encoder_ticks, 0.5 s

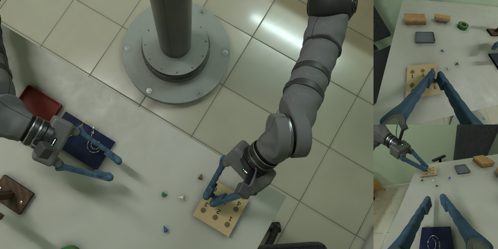R joints 19 34 -18 99 -120 69 -64, 590 -153 875, 44 75 -49, 86 -50 0, 24. L joints 37 22 -33 87 -150 77 -41, 672 76 854, 46 -54 -71, -76 -65 0, 5. Camera 619 23 1645, -15 0 -99, 6 100 0
2263,2436,1841,3174,684,2828,1317,24,2468,2295,1669,3038,342,2919,1577,5

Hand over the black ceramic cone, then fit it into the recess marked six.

2263,2436,1841,3174,684,2828,1317,24,2455,2287,1669,3017,348,2892,1567,6
